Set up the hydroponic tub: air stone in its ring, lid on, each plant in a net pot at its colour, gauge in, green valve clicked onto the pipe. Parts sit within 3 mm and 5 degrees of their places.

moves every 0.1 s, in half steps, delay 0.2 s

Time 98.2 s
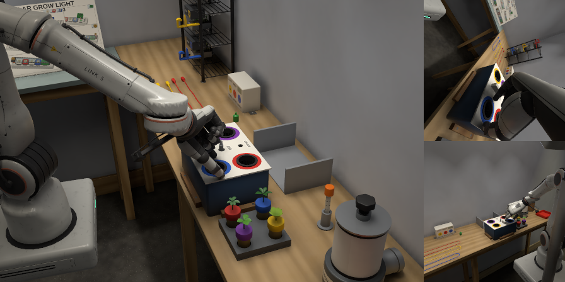C532 R497665496553584511480500598040t521524677i521609678m508562605r486557594l470556584e384562475

R506478485500508500500
R511486472500516500500
R516494454501524503500
R520494443501530503500
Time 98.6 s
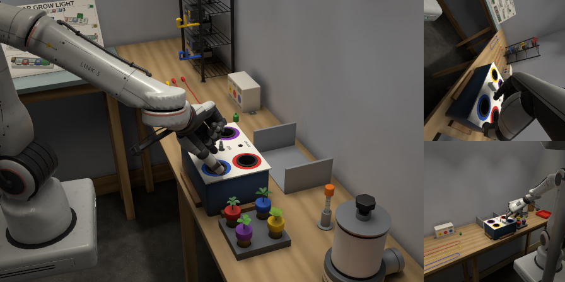C532 R499661492554584508486500599044t521522677i521612678m508562605r486557594l469556584e381562475

R523494437499532502500
R523496437499534502500
R523498437499536502500
R524500436499536502500
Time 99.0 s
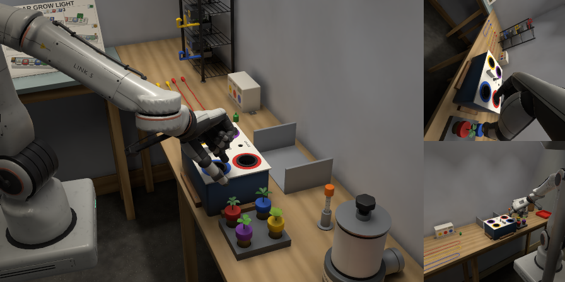C532 R503660480553585497507499600044t521522677i521612678m508562605r486557594l469556584e381562476

R525500438497534501500
R526504436497534501500
R525508438499534502500
R521512441499532502500
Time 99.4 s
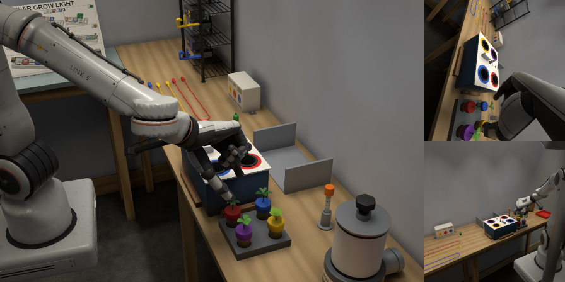C532 R508660466549586484532499595044t521522677i521612678m508562605r486557594l469556584e382562476

R516516454497526501500
R512518470497516501500
R506526485497508501500
R500528496
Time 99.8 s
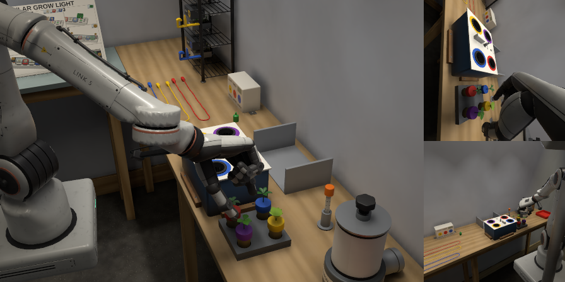C532 R512663454543587475551499586044t521522677i521612678m508562605r486557594l469556584e385562475

R497518501
hold
R500500500
hold
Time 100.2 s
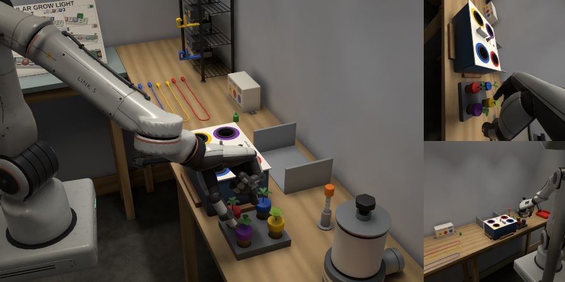C532 R513668453542587473553500585044t521522677i521612678m508562605r486557594l469556584e388562474

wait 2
R498516499t500507500i500495500
R498536499501500498500
R500546500i500495500
R501542498t500503500i500495500
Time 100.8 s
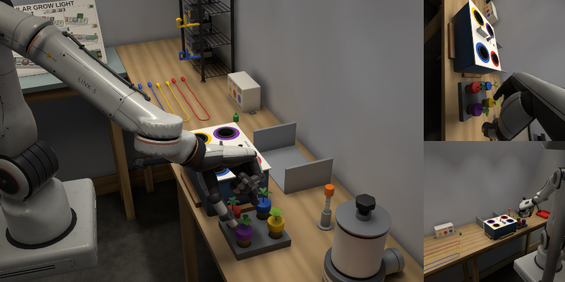C532 R513669453542587473553500585042t521523677i521611678m508562605r486557594l469556584e388562473

R498538499i500499500
R497532501t500505499i500495499m500500499r500500498l501500499
R498518499t500501500i500499500m500500501r499500500l501500500
Rt500504500i500496500m500500499r500500499
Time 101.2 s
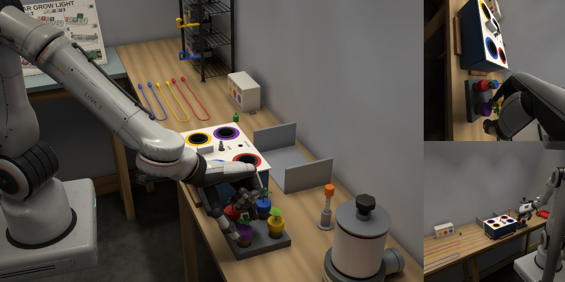C532 R513679452542587474553499585034t521529677i521606678m508562605r486557594l469556584e394562471

Rt500498500i500500501m500500501r500500501l500500501
R499498502500502500500t500502500i500498500
Rt500498500
Ri500499500
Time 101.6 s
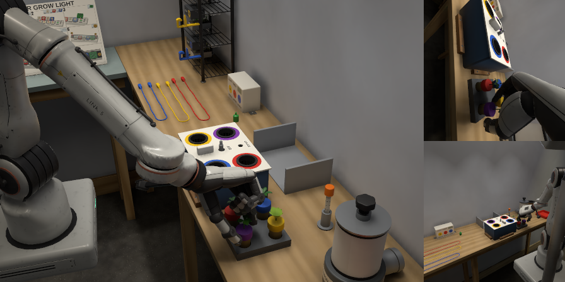C532 R513681452543587474553499585029t521532677i522603678m509562604r486557593l470556584e395563471

hold
hold
Rt500505500i500495500
hold
Ri499495500
